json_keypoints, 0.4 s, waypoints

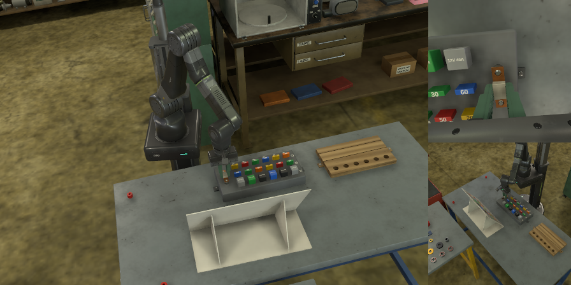R 426 258 78, 0 0 -100, 24 -97 0, 18. Base. Camera 1804 365 1406, -76 -7 -64, -2 100 -9
{"arm": {"points": [425.2, 258.1, 198.4, 421.0, 276.3, 78.4, 430.0, 239.6, 78.4]}, "base": [0.0, 0.0, 0.000]}

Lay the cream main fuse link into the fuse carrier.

{"arm": {"points": [425.5, 257.9, 191.3, 423.5, 267.5, 71.3, 428.2, 248.1, 71.3]}, "base": [0.0, 0.1, 0.000]}
